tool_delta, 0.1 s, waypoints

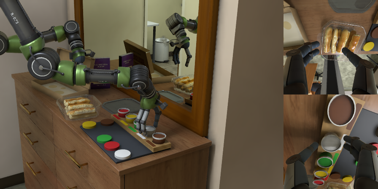R 42 628 1361, 0 100 0, -63 0 -78, 65, tips 0 -42 145, 12 41 147, -12 41 146. L -287 536 1693, 2 100 -3, 47 -4 -88, 58, tips 0 38 146, 12 -37 146, -12 -37 147. Base. Camera 1588, 1 34 94, 100 -2 0

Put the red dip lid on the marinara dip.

R480555467500500502501t500501500i500500500m500500500 L500500500500500500501t500501500m500499500 B500500500
